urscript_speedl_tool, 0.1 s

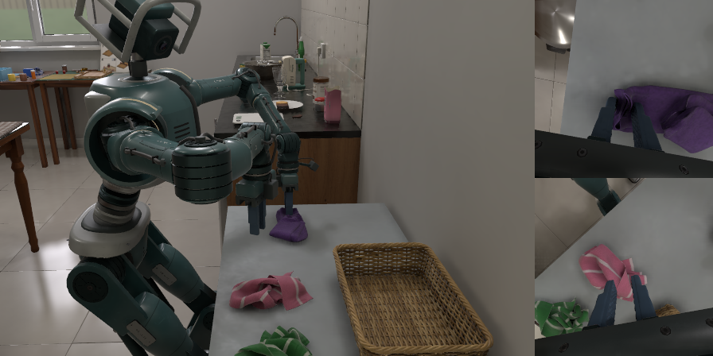R -28 483 960, 1 100 1, 41 -1 91, 22. L 59 620 1344, 1 99 -15, 8 -15 -99, 23. Base. Camera 1395, 0 36 93, 100 1 0

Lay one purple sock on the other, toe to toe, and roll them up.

speedl(in_tool([0.000, 0.000, 0.000, 0.00, 0.00, 0.00]), a=5) # right
rq_move(205) # right
speedl(in_tool([-0.001, 0.023, 0.009, -0.01, -0.02, 0.03]), a=5) # left
rq_move(229) # left
set_base([0.000, 0.000, 0.00])
